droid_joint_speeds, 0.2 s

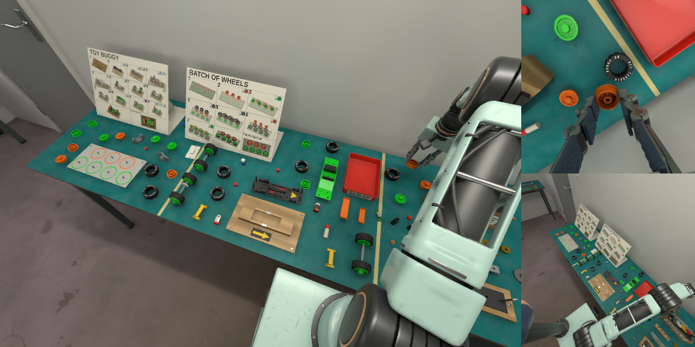R joints 11 58 -10 69 11 45 -1, 665 -194 117, 14 -5 -99, 38 93 1, 31. Torso joints 402. Base. Camera -13 160 767, 53 20 -82, 35 -94 0

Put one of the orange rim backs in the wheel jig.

[-0.30, -0.49, -0.01, 0.97, 0.00, -0.47, 0.16, 0.82, 0.000, 0.000, 0.000, 0.00]
